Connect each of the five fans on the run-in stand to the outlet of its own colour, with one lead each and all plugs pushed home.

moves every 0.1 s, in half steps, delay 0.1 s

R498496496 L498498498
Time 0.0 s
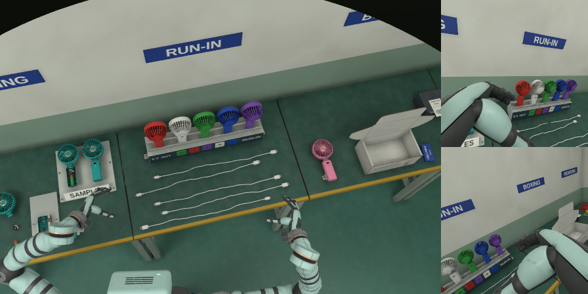C566 R558854351432550553564504577081t513490603i518589604m503590605e585901286 L414868360578559519524498403081t513510603i518411604m503411605e330887307

R498492496 L498492496e498494496
R498482494e503482484 L498482494e497472484
R498470492502500500500e503468474 L498470492502500500500e497456476
R500462490e503458472 L498460492e497448474
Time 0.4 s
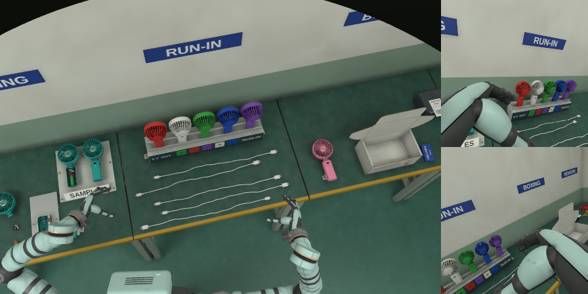C566 R558853351432550553564504577081t513490603i518589604m503590605e585899285 L414867360578559519524498403081t513510603i518411604m503411605e329884305

R500452492e503450478 L498452494e501446480
R498446496e503442480 L498446496e505442482
R496450500e503444478 L500450498e503444482
R498456500e503448480 L498456500e503448484
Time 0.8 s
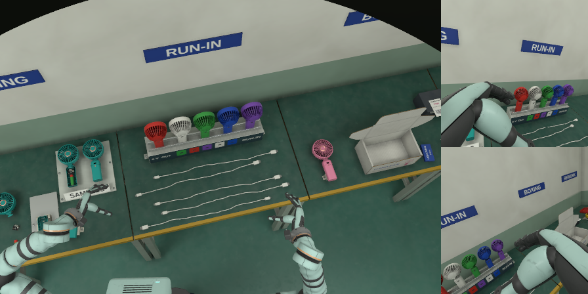C566 R558841349432550554564504577081t513490603i518589604m503590605e586888279 L414855359578559519524499403081t513510603i518411604m503411605e329871300

R500454498e503448482 L498454498e503450486
R498454498e503450484 L498454498e503452486
R498456498e503452486 L498458498e502452488
R498452498e501450486 L498456500e502452488
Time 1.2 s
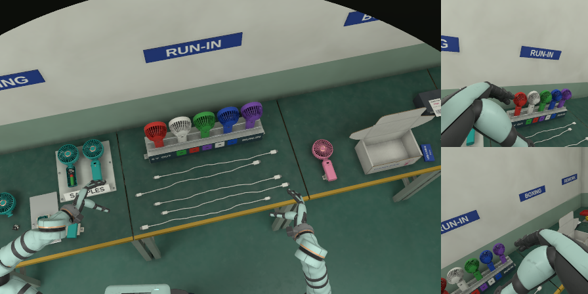C566 R558832350432550554564504577081t513490603i518589604m503590605e586876275 L414845359578559519524499403081t513510603i518411604m503411605e330860296

R498460498e500456490 L498462500e502460492
R498462498e500460490 L498464498e502462494
R498458500e502456488 L498460498e502456490
R498456498e500452490 L498458498e502454490
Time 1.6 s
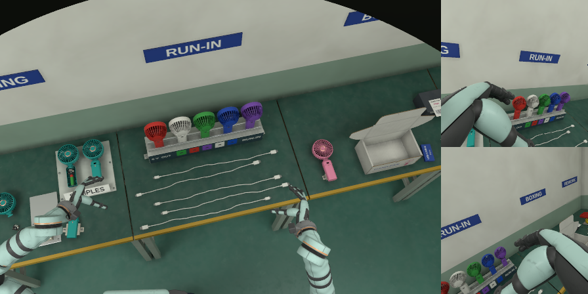C566 R558823350432550554564504577081t513490603i518589604m503590605e586866273 L414837360578559519524499403081t513510603i518411604m503411605e331850294

R498460496e500456492 L498460498e502458494
R498460498e500456492 L498458498e502458494
R498456500e500452492 L498456500e502454494
R498460500e500454492 L496462500e502456492
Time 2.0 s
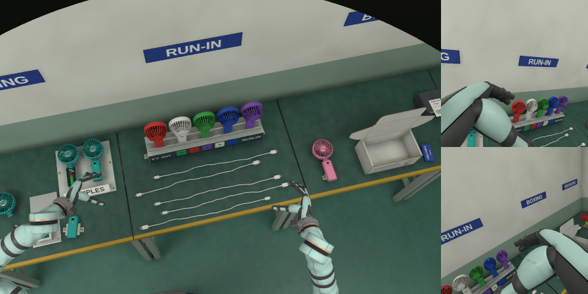C566 R558814350432550554564504577081t513490603i518589604m503590605e587856271 L414828360578559519524499403081t513510603i518411604m503411605e331840292

R498466500e500462494 L496468500e500462492
R498476498e502472494 L498478498e498468494
R496486498500500500500 L498486498e498478494
L498494498498500500500
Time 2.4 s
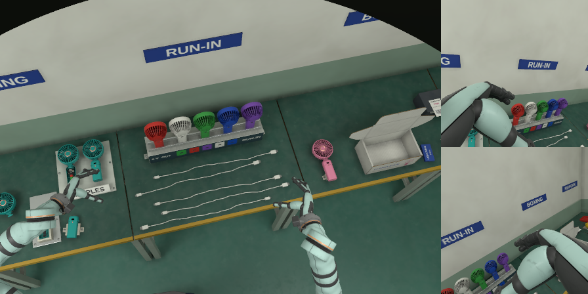C566 R558808351432550554564504577081t513490603i518589604m503590605e587847269 L414822360578559519524499403081t513510603i518411604m503411605e331831291

hold
hold
hold
hold
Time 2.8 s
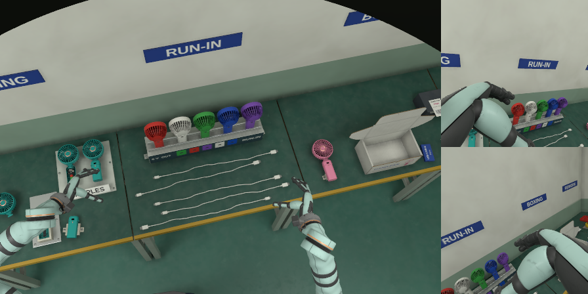C566 R558809351432550554564504577081t513490603i518589604m503590605e587847269 L414822361578559518524498403081t513510603i518411604m503411605e331830290

R498494496 B504497501
B513491504
B524484508
R507502514498500500500 L507502514500500500500 B534477511
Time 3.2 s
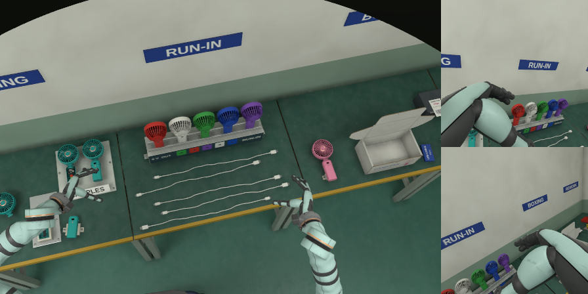C566 R558807353432550553563503578081t513490603i518589604m503590605e588847272 L414821361578559520525499403081t513510603i518411604m503411605e333830293

B542471513
R509506520 B548468515
L504498508 B550467515
B548467515
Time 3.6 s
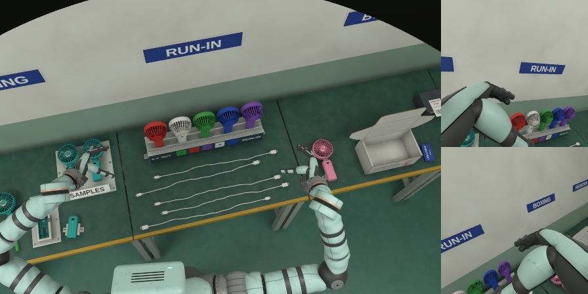C566 R564808377430550550560504580081t513490603i518589604m503590605e596847297 L420822380578559522529499404081t513510603i518411604m503411605e341830307

B544470514
B537475512
B528481509
B517488506
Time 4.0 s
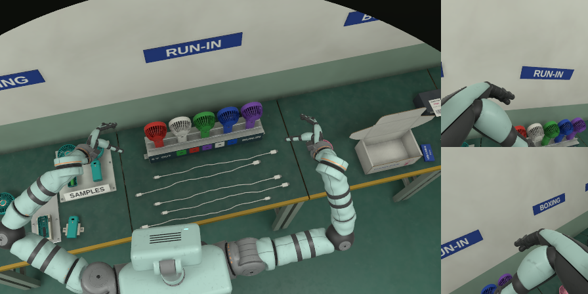C566 R570809406428551547556504582081t513490603i518589604m503590605e605847324 L426823403576559526533498406081t513510603i518411604m503411605e348830322

B507495502
hold
hold
hold
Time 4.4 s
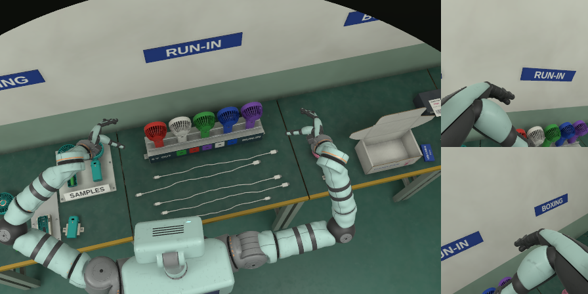C566 R570808408427550547556504583081t513490603i518589604m503590605e607847330 L426822404576559526534499406081t513510603i518411604m503411605e350830326

hold
hold
hold
hold
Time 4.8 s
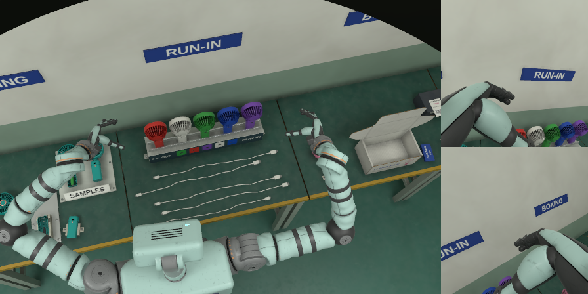C566 R570808409427550547556504583081t513490603i518589604m503590605e607847330 L426822405576559526533498406081t513510603i518411604m503411605e350830327

hold
hold
hold
Ri499500500m500493500
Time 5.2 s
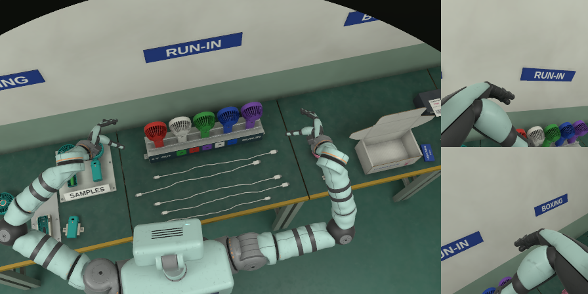C566 R570808409427550547556504583081t513490603i518589604m503590605e607847330 L426822404576559526534499406081t513510603i518411604m503411605e350830327

Ri497500500m500474495
Ri496500500m501455478 L500498500
Ri496500500m502457461
R498496496m501474463
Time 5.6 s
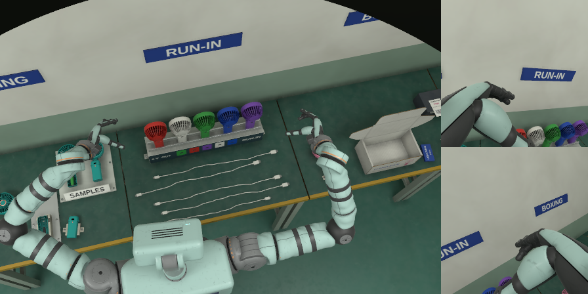C566 R570808409427550547556504583069t513490603i515589604m505553593e607847330 L426822405576559526534498406081t513510603i518411604m503411605e350830327

Rm500492482
Rm501498492
hold
hold
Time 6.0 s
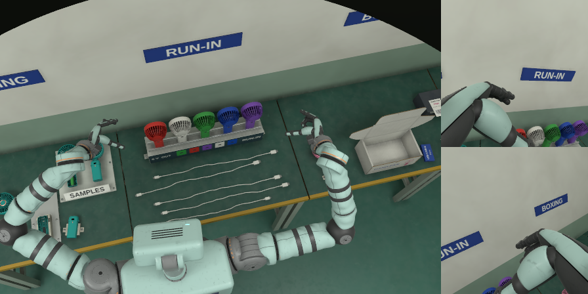C566 R570808409427550547556504583060t513489603i513588604m505537564e607847330 L426822405576559526534499406081t513510603i518411604m503411605e350830327

R496500500500498500500m500500499
R490506504500494500500
R482516509500490502500
R473526515500484504500
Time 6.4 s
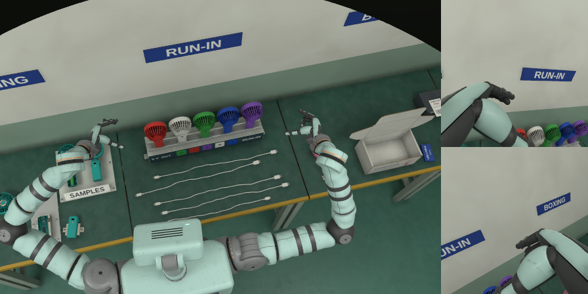C566 R568810410426550544553504584060t513489603i513588604m505537563e607847331 L426822405576559526534499406081t513510603i518411604m503411605e350830327

R465534521502478506500
R457544526502474508500e497528518
R447552530504470510500
R437558532506468512500
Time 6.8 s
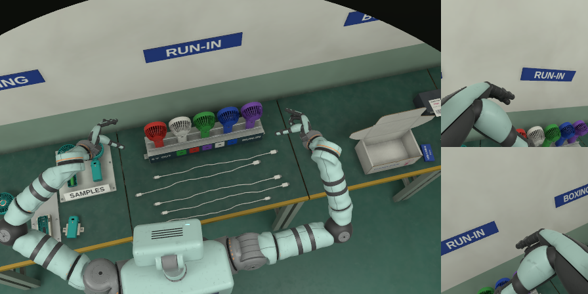C566 R561818415418547533540506591060t513489603i513588604m505537562e606852333 L426822405576559526534499406081t513510603i518411604m503411605e350830327

R427562531507468516500
R417566531511466520500e489544528
R409570529513466525500e487544528
R403572526513470527500e483548533
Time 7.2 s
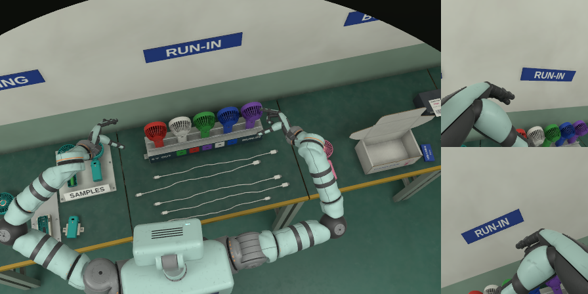C566 R545832422407535513516503599060t513489603i513588604m505537562e605860338 L426822405576559526534499406081t513510603i518411604m503411605e350830327

R395574524513476529500e479550537
R387576518513480531500e472550541
R381578511511486530500e468548543
R378584503507492526500e464546545
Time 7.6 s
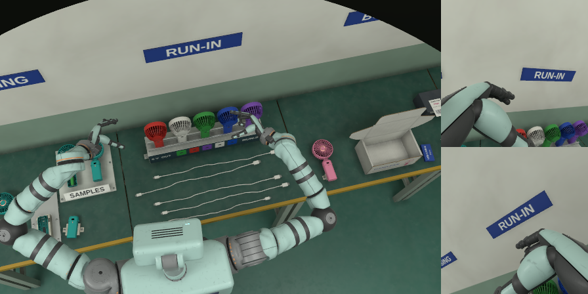C566 R519850428401511496495494600060t513489603i513588604m505537563e600871346 L426822405576559526534499406081t513510603i518411604m503411605e350830327

R378588493505498522500e460542547
R377592483501504516500e458536546
R379600473496508506500e454530548
R385604462494508498500e454524546
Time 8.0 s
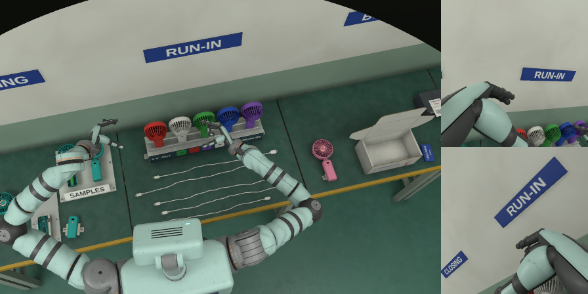C566 R495868428400497495495490599060t513489603i513588604m505537563e591881356 L426822405576559526534499406081t513510603i518411604m503411605e350830327

R394612450492508488500e452518546
R406614438491508480500e452512546
R421616431491506472500e454506542
R439614424493504466500e456502540
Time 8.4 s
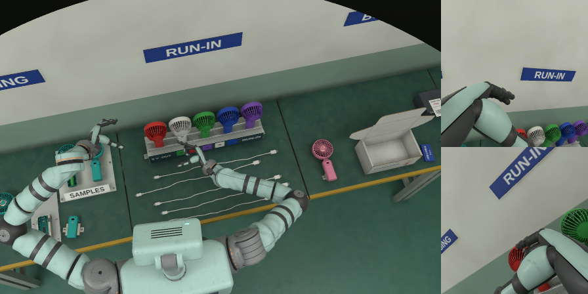C566 R469896416400506502502497600060t513489603i513588604m505537563e581886366 L426822405576559526534499406081t513510603i518411604m503411605e350830327

R457608422493502462500e459498536
R473602423494500460500e461496533
R487592425498496458500e465492531
R501582432500496460500e469492527
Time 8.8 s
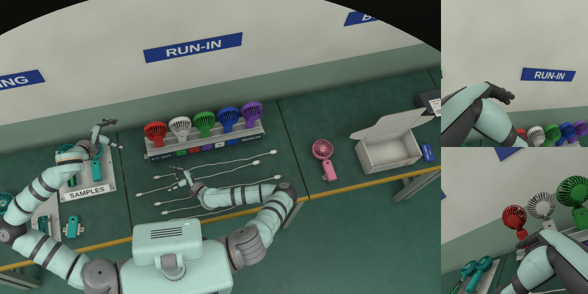C566 R460921399406534502502500600060t513489603i513588604m505537563e572887373 L426822405576559526534499406081t513510603i518411604m503411605e350830327

R508570442499496464500e473494523
R512556452499494470500e477492519
R513542462499496476500e483492515
R513526474501496482500e488494510
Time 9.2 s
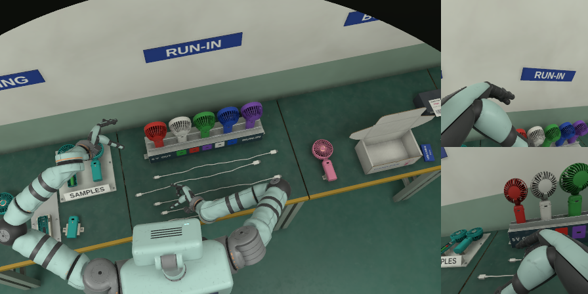C566 R462937387417556499499500600060t513489603i513588604m505537563e566887377 L426822405576559526534499406081t513510603i518411604m503411605e350830327

R509512486500498490500e494496506
R502504494
R500498498
hold
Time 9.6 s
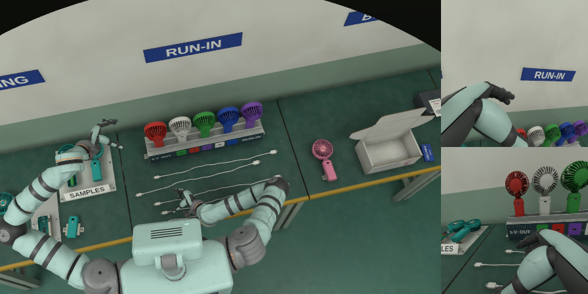C566 R463940385421561499498500600060t513489603i513588604m505537563e564886379 L426822405576559526534499406081t513510603i518411604m503411605e350830327

hold
hold
hold
R502496496
R502494496
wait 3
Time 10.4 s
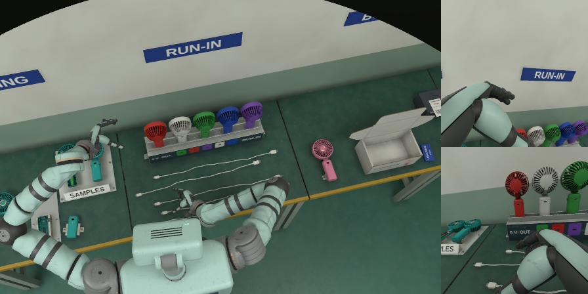C566 R464939385421561498498500600060t513489603i513588604m505537563e564886379 L426822405576559526534499406081t513510603i518411604m503411605e350830327

R487514483500494498500t500505501i500494501
R471532465500488498500t500511501i500489501
R462544455500484498500t500512501i500488500
R458548448500482496500t500513500i500492499
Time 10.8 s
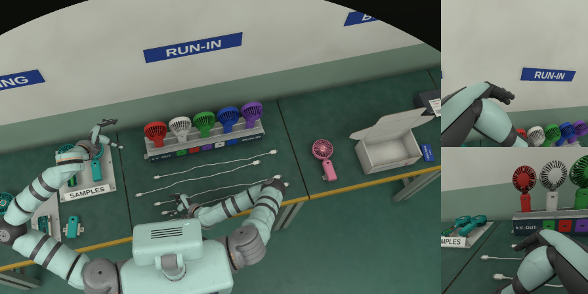C566 R459945380422562494492500600048t513497605i513578606m505537563e561889378 L426822405576559526534499406081t513510603i518411604m503411605e350830327

R460546450500484496500t500512500i500492499
R464542455500486498500t500512500i500489500
R471534463500488498500t500512500i500488500
R479526471500490498500t500505500i500494500
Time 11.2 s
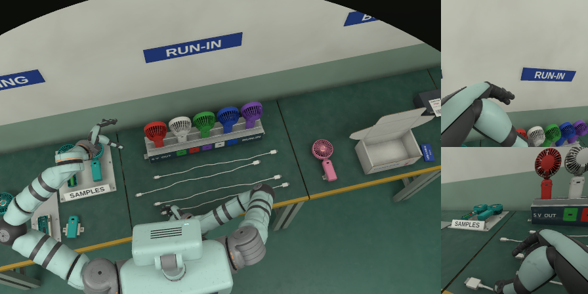C566 R450955370424564485481500598028t513511605i513567605m505537563e552898376 L426822405576559526534499406081t513510603i518411604m503411605e350830327

R489514484500494498500t501521495i502480495m500500498
Rt500499500i500498500m499500500
Rt500502500i500497500m500500501
Rt500494502i499508502m500500501
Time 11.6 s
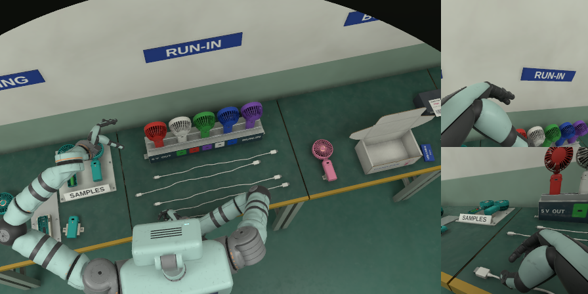C566 R448958367426565482477500597011t513522603i514555604m505537562e548901375 L426822405576559526534499406081t513510603i518411604m503411605e350830327

Rt500498501i499504501
hold
R490504496500500502500
R472514491498500506500
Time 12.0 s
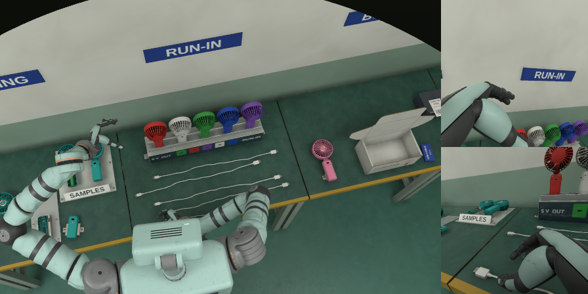C566 R448958367426564482477500597018t513518605i513560606m505537563e549900375 L426822405576559526534499406081t513510603i518411604m503411605e350830327

R458520488498500510500
R454522488498500510500
R460522490496500508500
R470522493498500506500
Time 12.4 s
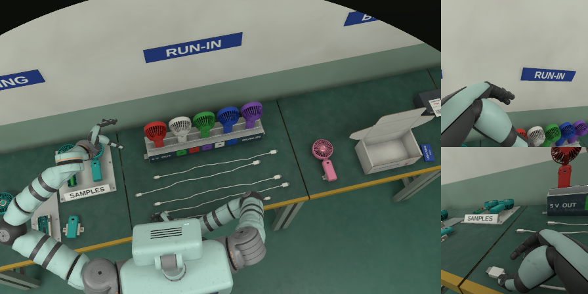C566 R440963365422560481477501597018t513518605i513560606m505537563e542906371 L426822405576559526534499406081t513510603i518411604m503411605e350830327

R480522493
R490518496
R496512498
hold
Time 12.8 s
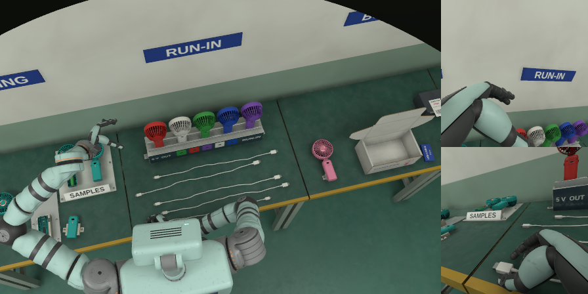C566 R434968364421557480477501597018t513518605i513560606m505537563e538911367 L425822405576559526534499406081t513510603i518411604m503411605e350830327

R502498498
hold
hold
R502500498
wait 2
